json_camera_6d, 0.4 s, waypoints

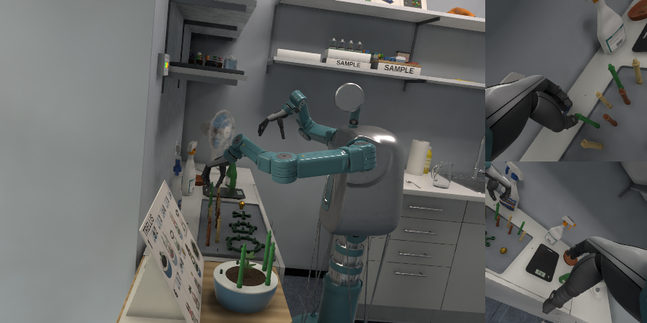R 147 -132 2011, -12 97 20, -99 -14 6, 96, tips 15 -12 123, 21 106 124, 4 106 125. L -125 96 1695, -16 97 21, 95 20 -22, 21, tips 15 -29 124, 21 -64 125, 4 -64 125. Base. Camera 607, 12 -97 -20
{"right": {"position": [0.147, -0.132, 2.011], "rotation": [-0.090, 0.191, -0.977, -0.988, -0.137, 0.064], "gripper": 0.096, "thumb": [0.015, -0.012, 0.123], "index": [0.021, 0.106, 0.124], "middle": [0.004, 0.106, 0.125]}, "left": {"position": [-0.125, 0.096, 1.695], "rotation": [0.255, -0.163, 0.953, 0.954, 0.201, -0.221], "gripper": 0.021, "thumb": [0.015, -0.029, 0.124], "index": [0.021, -0.064, 0.125], "middle": [0.004, -0.064, 0.125]}, "base": [0.000, 0.000, 0.000]}

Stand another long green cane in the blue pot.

{"right": {"position": [0.147, -0.132, 2.011], "rotation": [-0.090, 0.191, -0.977, -0.988, -0.137, 0.064], "gripper": 0.096, "thumb": [0.015, -0.012, 0.123], "index": [0.021, 0.106, 0.124], "middle": [0.004, 0.106, 0.125]}, "left": {"position": [-0.132, 0.144, 1.704], "rotation": [0.254, -0.164, 0.953, 0.954, 0.203, -0.220], "gripper": 0.020, "thumb": [0.015, -0.029, 0.124], "index": [0.021, -0.064, 0.125], "middle": [0.004, -0.064, 0.125]}, "base": [0.000, 0.000, 0.000]}
